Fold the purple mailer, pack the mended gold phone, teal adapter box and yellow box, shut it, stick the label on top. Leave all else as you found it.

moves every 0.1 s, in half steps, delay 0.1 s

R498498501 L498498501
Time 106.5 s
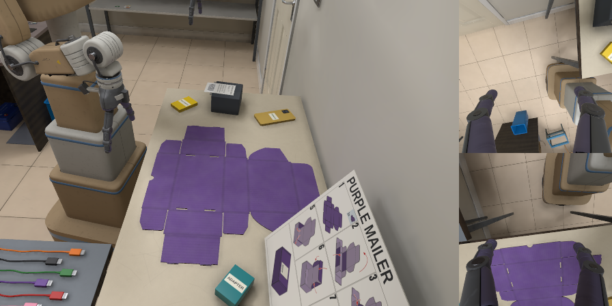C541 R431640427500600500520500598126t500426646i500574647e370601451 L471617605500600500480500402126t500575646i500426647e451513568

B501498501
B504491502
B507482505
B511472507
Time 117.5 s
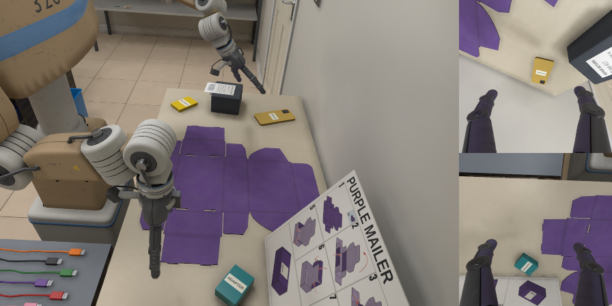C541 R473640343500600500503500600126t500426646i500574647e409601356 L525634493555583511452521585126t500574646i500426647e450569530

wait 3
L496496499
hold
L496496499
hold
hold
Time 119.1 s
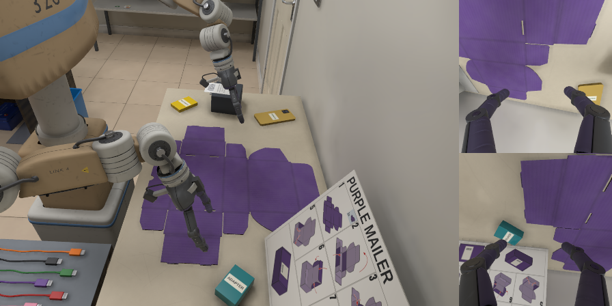C541 R497651361543590492505507600091t500444646i500551647e406599341 L516642459535591479500522598091t500556646i500449647e456570517

R580458567543494510500t500507500i500489492 Lt500492500i500511493
R567444565541496518500t500508500i500487485 Lt500492499i500512486
R537458543526498515500t500508497i500496493 Lt500492497i500505493
R512480517t500508494i500497494 Lt500492494i500504493
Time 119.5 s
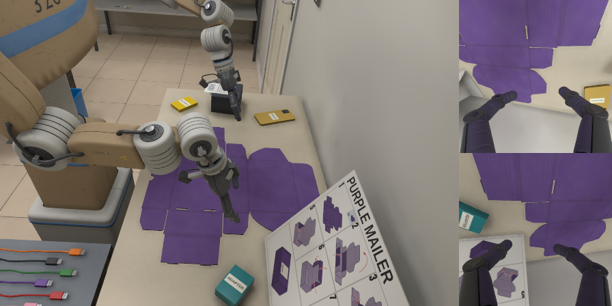C541 R513643374536591519502479598064t500453646i500534636e422596364 L515642458533592478502523597065t500546646i500465637e457569515

R498494501501500502500t500508491i500499497 Lt500492491i500502496
Rt500506492 Lt500494492
Rt500504494i500499498
Rt500502496 L498498501t500498496
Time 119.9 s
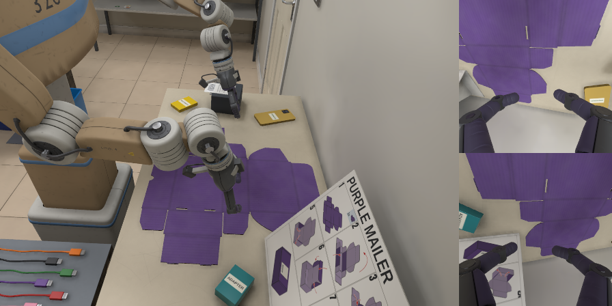C541 R513642375534592520502478597053t500464636i500533632e425595366 L515642458533592478502523597053t500536636i500467632e457569516

Rt500502496 Lt500498496
R497496499t500502499i500498499 Lt500497498i500502499
R497494497t500503502i500493498 Lt500497502i500508498
Rt500501499i500501500 Lt500499500i500500499
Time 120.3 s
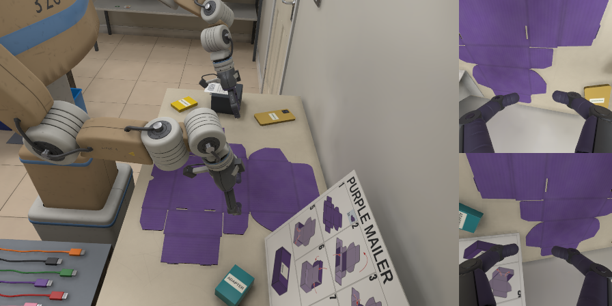C541 R513642375535592520502478597049t500466633i500531631e426594366 L515642458533592478502523597049t500534633i500468631e457569516

Lt500500498i500498501
Ri500504501 Li500496501
hold
R500494500
R509486503499500496500
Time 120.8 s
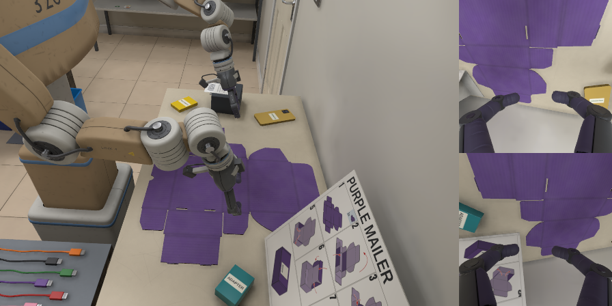C541 R513642375535592520502478597049t500467631i500532631e426594366 L515642458533592478502523597048t500533631i500468631e457569516

R526472509498502488500
R543452516498504480500e517492480
R557434528497504471500e526488469
R564420543500502466500e530486463
